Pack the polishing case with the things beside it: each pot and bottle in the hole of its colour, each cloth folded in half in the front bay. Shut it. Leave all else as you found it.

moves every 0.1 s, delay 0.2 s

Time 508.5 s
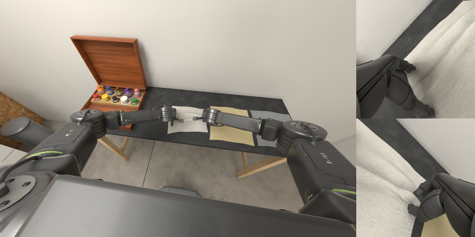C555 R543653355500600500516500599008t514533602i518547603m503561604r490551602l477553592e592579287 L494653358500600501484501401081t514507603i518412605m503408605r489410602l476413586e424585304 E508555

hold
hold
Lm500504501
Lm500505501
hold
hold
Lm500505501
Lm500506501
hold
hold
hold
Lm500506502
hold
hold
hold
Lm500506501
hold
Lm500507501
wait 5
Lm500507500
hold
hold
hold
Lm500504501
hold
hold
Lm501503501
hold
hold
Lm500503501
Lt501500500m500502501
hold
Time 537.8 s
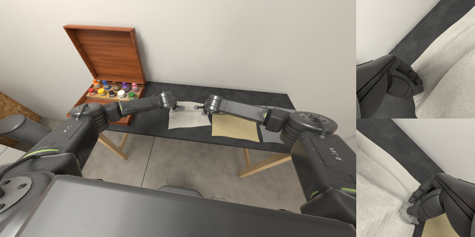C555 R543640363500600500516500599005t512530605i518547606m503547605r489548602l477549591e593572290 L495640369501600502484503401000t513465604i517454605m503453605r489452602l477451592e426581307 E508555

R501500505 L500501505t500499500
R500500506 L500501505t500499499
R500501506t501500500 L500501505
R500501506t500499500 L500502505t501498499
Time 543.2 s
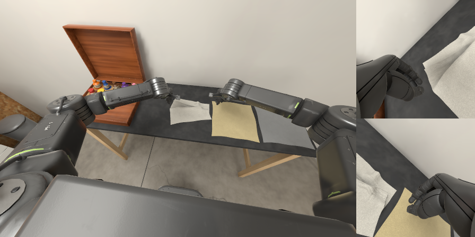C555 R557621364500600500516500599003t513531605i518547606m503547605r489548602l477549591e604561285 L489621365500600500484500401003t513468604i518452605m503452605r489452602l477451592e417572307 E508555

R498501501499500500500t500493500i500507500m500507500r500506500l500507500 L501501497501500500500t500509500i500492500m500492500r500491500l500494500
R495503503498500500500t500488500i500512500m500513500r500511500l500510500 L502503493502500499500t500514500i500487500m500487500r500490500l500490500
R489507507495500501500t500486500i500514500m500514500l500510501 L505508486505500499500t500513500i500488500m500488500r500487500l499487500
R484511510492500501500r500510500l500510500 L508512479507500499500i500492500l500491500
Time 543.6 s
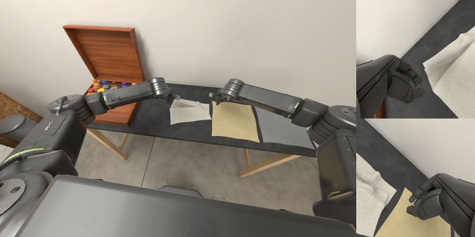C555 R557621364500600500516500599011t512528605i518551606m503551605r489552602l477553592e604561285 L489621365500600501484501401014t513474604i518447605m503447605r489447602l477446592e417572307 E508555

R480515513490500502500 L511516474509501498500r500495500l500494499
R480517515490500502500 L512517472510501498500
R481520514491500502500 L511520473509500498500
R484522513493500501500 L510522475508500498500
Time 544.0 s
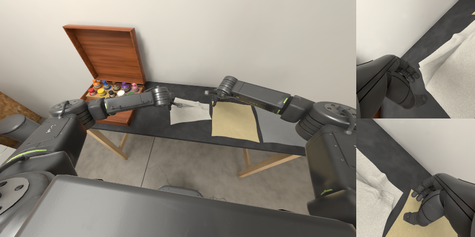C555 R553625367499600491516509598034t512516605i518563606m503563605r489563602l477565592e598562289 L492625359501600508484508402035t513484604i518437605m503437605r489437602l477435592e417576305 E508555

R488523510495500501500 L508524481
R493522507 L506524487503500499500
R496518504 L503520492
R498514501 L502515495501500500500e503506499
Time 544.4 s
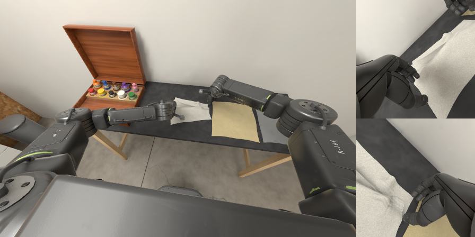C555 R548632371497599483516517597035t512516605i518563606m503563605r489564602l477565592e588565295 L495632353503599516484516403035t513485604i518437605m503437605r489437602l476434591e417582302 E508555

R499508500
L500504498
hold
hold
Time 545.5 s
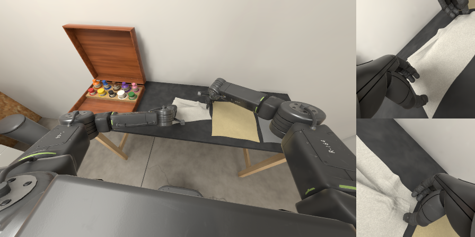C555 R547636372497598483516518597035t512516605i518563606m503563605r489564602l477565592e585568295 L496637351503599517484517403035t513485604i518437605m503437605r489437602l476434591e418584301 E508555

R500502499 L501502500
R500502499 L500502500
R500502498 L500502500
R500502498 L500502499
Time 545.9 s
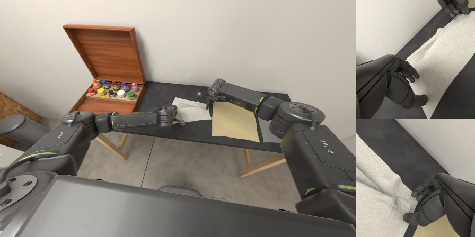C555 R547637372497598483516518597035t512516605i518563606m503563605r489564602l477565592e585568295 L496637351503599517484517403035t513485604i518437605m503437605r489437602l476434591e418585301 E508555

R500502498 L500502499
L500502499
R500502499 L500502500
R500502500 L499502499
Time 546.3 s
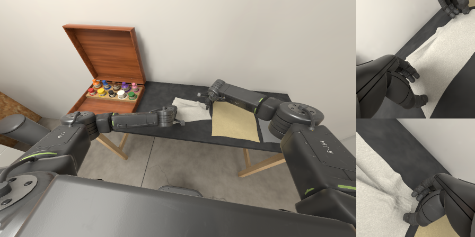C555 R547638372497598483516518597035t512516605i518563606m503563605r489564602l477565592e585569295 L496638351503599517484517403035t513485604i518437605m503437605r489437602l476434591e418585301 E508555

R500502501 L498502497
R499502502 L497502496
R499502503 L496502495
R499502504i500502500 L496502495
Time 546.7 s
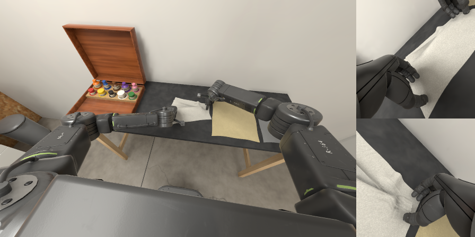C555 R547639372497598483516518597034t512516605i518562606m503563605r489564602l477565592e584569295 L496639351503599517484517403035t513484604i518437605m503437605r489437602l476434591e418585301 E508555

R499502504 L495502495
R499502505i500505500 L495502496t498504501
R499502505m500503501 L495502496t498505501
R499502505i500507501 L495502495t497507501
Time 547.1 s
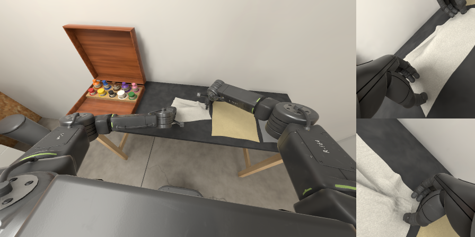C555 R547639374497598483516517597032t512515605i517559605m503561605r489564602l477565592e582569296 L495639351503598517484517403031t514481604i518437605m503437605r489437602l476434591e417586300 E508555

R499502504m500504501 L495503495t496508501
R499502505i501508501m500505501 L495503495t496509501
R499502505i501509501 L495503495t495510501
R499502505m500506501 L495503495t495511501
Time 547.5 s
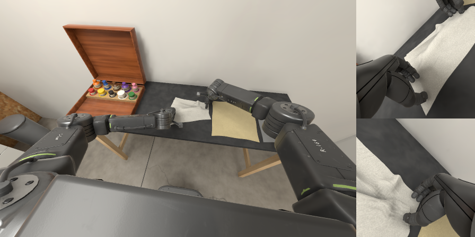C555 R547639376497598483516517597032t512515605i517560605m503561605r489564602l477565592e580570297 L493639350503598517484517403030t515480604i518437605m503437605r489437602l476434591e416586300 E508555

R499503505i501510501 L495503495t495512501
R499503505i501510501 L495503495t494513501
R499503505i501511502m500506502 L495503495t494514501
R499503505 L495504495t494515501
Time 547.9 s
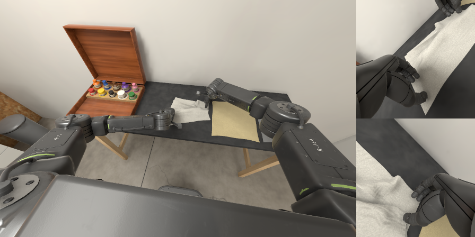C555 R546639377497599483516517597033t512515605i518560605m503562605r489564602l477565592e578570298 L492639349503598517484517403030t514480604i518437605m503437605r489437602l476434591e415586299 E508555

R500503505i501512501 L495503495t494515500
R499503505 L494504495t494515500
R499503505i501513500 L494503495t494516500
R499503505i500513501 L494504495t495516500
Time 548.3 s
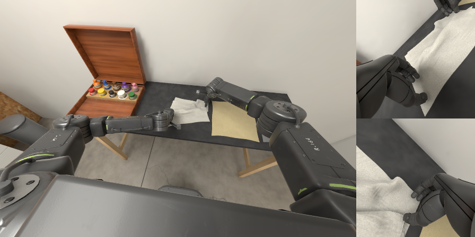C555 R546639379497599483516517597034t512515605i518560605m503563605r489564602l477565592e576570299 L491639348504598517484518403032t513481604i518437605m503437605r489437602l476434591e413586299 E508555

R500503505 L494504495
R499503505i500513501 L495504494
R500503505m500506501 L495504494t495515500
R499503505i501513500 L495504494t495515500
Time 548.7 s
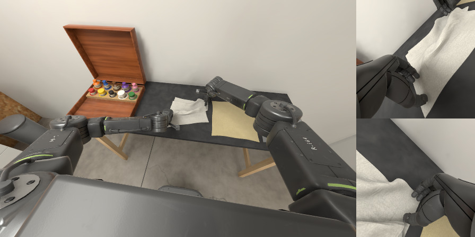C555 R546639381497599483516517597035t512515605i517562605m503563605r489564602l477565592e574570300 L490639346503598517484518403034t513484604i518437605m503437605r489437602l476434591e412585298 E508555

R500503506m500505501 L495504494
R499503505 L494504494
R499503505m500504501 L495504494
hold
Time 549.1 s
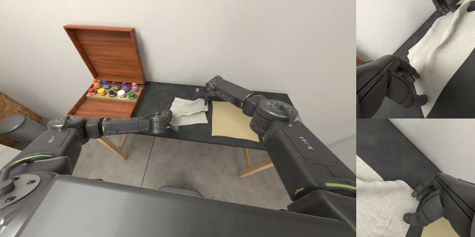C555 R546639383497599483516517597036t512515605i517564605m503564605r489564602l477565592e571570300 L489639345503598517484517403035t512485605i518437605m503437605r489437602l476434591e411585297 E508555

L497503497
R500502500
Ri501510500m500503501
Lt496514499
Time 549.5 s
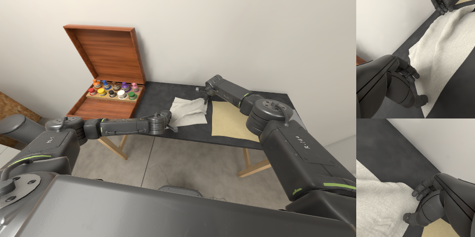C555 R546639384497599483516517597036t512515605i518564605m503564605r489564602l477565592e569570301 L488639344503598517484517403035t512485605i518437605m503437605r489437602l476434591e410585296 E508555

Ri501509500
Ri501508500 Lt496513499
Lt497512500
Ri501507501m500502501 Lt497511500
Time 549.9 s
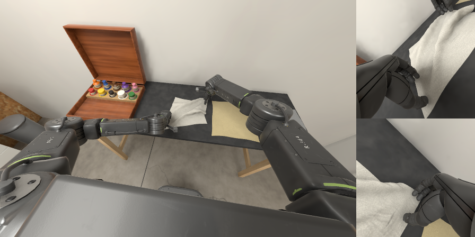C555 R546639384497599483516517597037t512515605i518566605m503564606r489564602l477565592e569570300 L488639344503599517484517403037t512487604i518437605m503437605r489437602l476434591e410585296 E508555

Lt497510500
R500498499i500506501 L499499498
R500491498 L499493499t497509500
R499479494i500505500 L499482507499500501500
R497466486i500500499m500499499 L500472518497500501500t499503500
R495465471i500494500m500498499 L502473532494500502500t502493500
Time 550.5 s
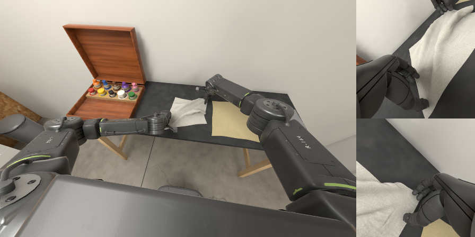C555 R546638384497598483516517597040t512515605i518570606m503566606r489564602l477565592e569570300 L488638343503599517484517403044t510494605i518437605m503437605r489437602l476434591e409585295 E508555

R494475456i500494500m500498499 L503481544491500502500t503490500e515480522
R492487446i500495500 L505489553489501502500
R491494441 L507494557488500502500
R490497439499500500500 L512495558488500502500t501498500
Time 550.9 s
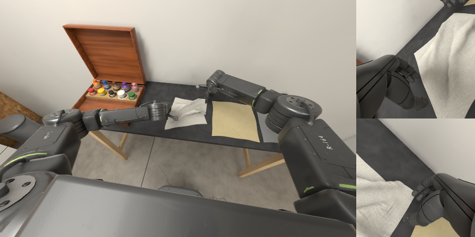C555 R544629375497599484516517597036t512515605i518565606m503564605r489564602l477565592e581564298 L488631353501600510484510402038t511488605i518437605m503437605r489437602l476434591e411580300 E508555

R490498438 L517497556488500502500
R490500438 L524498554488500502500
R490503439 L528500551487500502500
R491513450e512499492 L527508542489500501500
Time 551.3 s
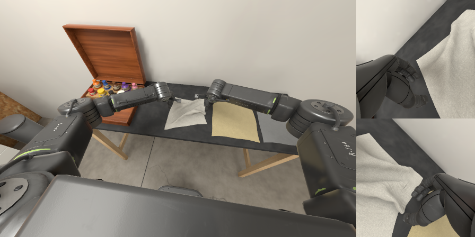C555 R541628357498599484516516597035t512515605i518563606m503564605r489564602l477565592e593563292 L491631371499600496483496401035t512485605i518437605m503437605r489437602l476434591e422576307 E508555

R492524463 L521517532492500501500
R494528478 L513522520
R495524487 L506521511
R497515494 L502515504
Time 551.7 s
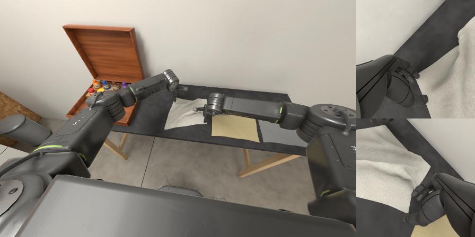C555 R538632343497599483516517597035t512515605i518563606m503564605r489564602l477565592e598563289 L499633384497599483483483403035t513485605i518437605m503437605r489437602l476434591e441574314 E508555

R498508496
hold
hold
hold
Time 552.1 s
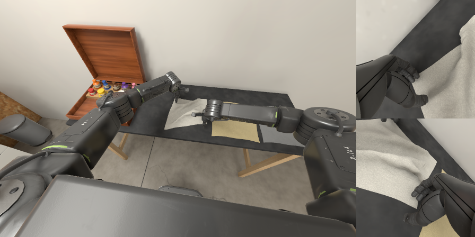C555 R538637340497598483516517597035t512515605i518563606m503564605r489564602l477565592e598566288 L500638386497598483484483403035t513485605i518437605m503437605r489437602l476434591e448575314 E508555

hold
R500500499 L499500498
R500501499 L499501498
R500502499 L499502498
R500502499 L499502498
R500502499 L499502498
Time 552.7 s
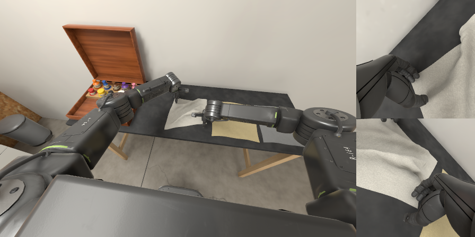C555 R538638340497598483516518597035t512515605i518563606m503564605r489564602l477565592e598566288 L500638386497599483484483403035t513485605i518437605m503437605r489437602l476434591e448576314 E508555

L499502498
L499502498
R499501498 L499502498
R499501497
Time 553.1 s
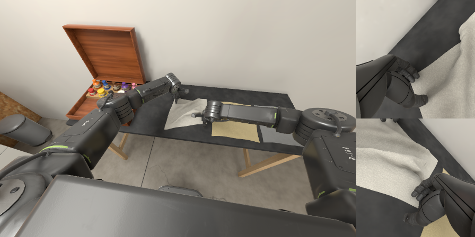C555 R538639340497598483516518597035t512515605i518563606m503564605r489564602l477565592e598566288 L500639386497599483484483403035t513485605i518437605m503437605r489437602l476434591e448576314 E508555

R499502496 L498502499
R500502494 L497502499
R500502494 L496502499
R500503493 L495501499
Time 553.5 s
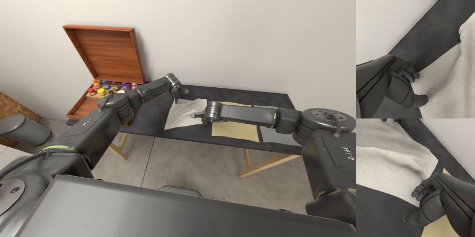C555 R538639340497598483516517597035t512515605i518563606m503564605r489564602l477565592e598567288 L500639386497599484484483403035t513485605i518437605m503437605r489437602l476434591e448576314 E508555

R500503493 L495501499
R500502492i499497499 L495502499i499499501
R500502492 L495502499
R500501492i499494499 L495502499
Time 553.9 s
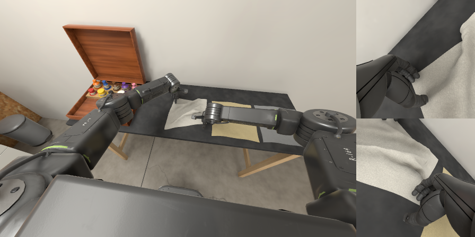C555 R538639339497599484516517597037t512515605i518567606m503564605r489564602l477565592e598567288 L499639386497599484483483403035t513485605i518437605m503437605r489437602l476434591e448576314 E508555

R500501493i499495500 L495502499
R500500493i500495500 L494502499
R499501493 L494502500
R499501493 L494502500i499498500
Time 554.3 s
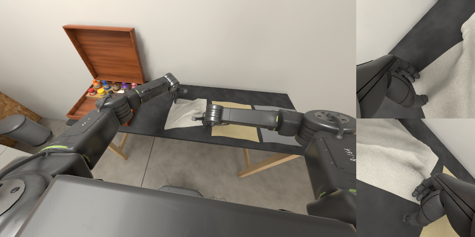C555 R538639337497599483516517597036t512515605i517563605m503564605r489564602l477565592e599567287 L498639386497599484483484403035t513485605i518438606m503437605r489437602l476434591e447576314 E508555

R499501493 L494502500
R499500493 L494502499i498497500
R499501493m500499500 L494502499
R499501493 L494502499i499496501
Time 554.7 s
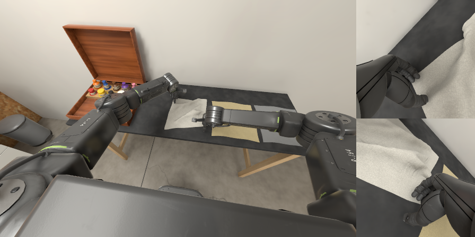C555 R538639335497599483516517597035t512515605i518563605m503564605r489564602l477565592e600567287 L497639386497599484483483403035t513485605i518438605m503437605r489437602l476434591e447576314 E508555

R500501493
R500500493 L494502500
R500500493i500499500 L494502500i499496500
R499501494 L494502500
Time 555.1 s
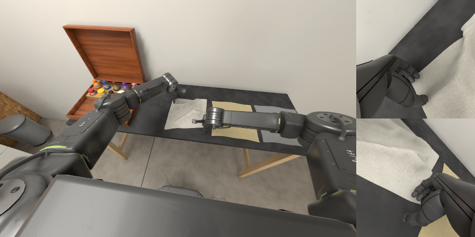C555 R538639333497599483516517597035t512515605i518562605m503563605r489564602l477565592e600567286 L496639387497599484483484403035t513485605i518438606m503437605r489437602l476434591e446576314 E508555

R499501494 L494502500
R499501494 Li499496500
R500501493 L495502499
R500501493 L495502499
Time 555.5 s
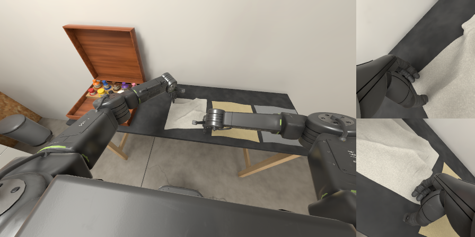C555 R538639332497599483516517597035t512515605i518564605m503563605r489564602l477565592e601567286 L495639387497599484483483403035t513485605i518437605m503437605r489437602l476434591e445576314 E508555

R500501493i499497500 L494502499
R499501493 L494502499
R499500493 L494502499
R500501493 L495502500i499497501
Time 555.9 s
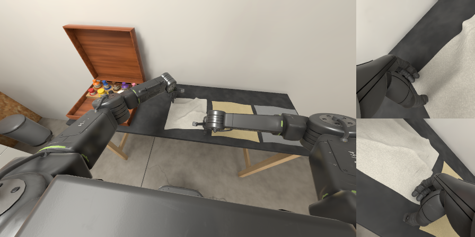C555 R538639330497599483516517597035t512515605i518564605m503563605r489564602l477565592e602568285 L494639387497599484483484403035t513485605i518436605m503437605r489437602l476434591e445576314 E508555

R500501493i500496500 L495502500
R500501493 L494502500
R499500493
R499500493 L494502499
